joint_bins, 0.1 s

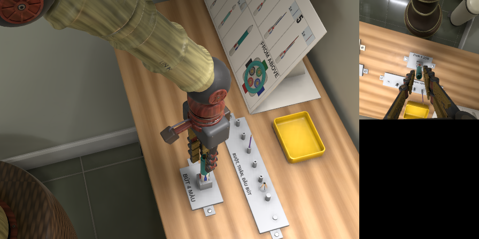R joints -27 9 43 98 0 31 -7, 463 221 129, 0 -1 -100, -56 83 0, 25. Torso joints 265. Base. Camera 453 -320 1127, -4 54 -84, 100 2 -3

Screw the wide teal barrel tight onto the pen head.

128 128 128 128 127 128 127 0 128 128 128 128
